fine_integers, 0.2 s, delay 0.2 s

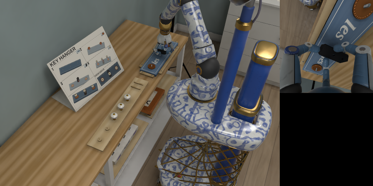R 409 -300 50, 0 -1 -100, 100 1 0, 39, tips 0 -27 132, 26 14 132, -23 12 133. Base. Camera -153 1157 1265, 31 -63 -71, -89 -45 1
40942,-30001,4974,22082,22197,-130,3870,0,-2694,13210,2601,1385,13240,-2267,1197,13290,0,0,0

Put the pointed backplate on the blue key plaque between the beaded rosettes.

40949,-30007,4653,22007,22219,-126,2385,0,-2494,13210,1501,1184,12840,-982,988,12590,2,1,-1
